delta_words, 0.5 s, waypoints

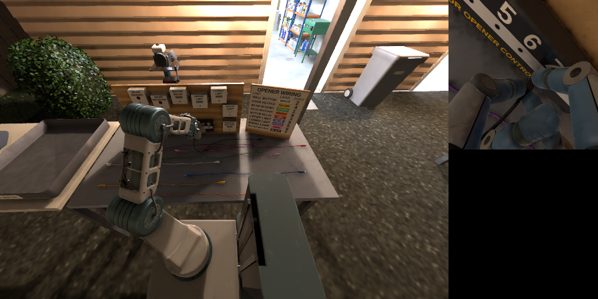R -175 630 722, -5 70 71, 100 0 6, 2, tips 0 -9 157, 27 0 158, 0 12 156, 24 0 99. Base. Head -90 48. Camera 726, 0 74 67, 100 0 0

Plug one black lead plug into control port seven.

R up 2 away 6 tipaway 0 close 2t500505498i496500500m500494497r500500500 B500500500 E500500
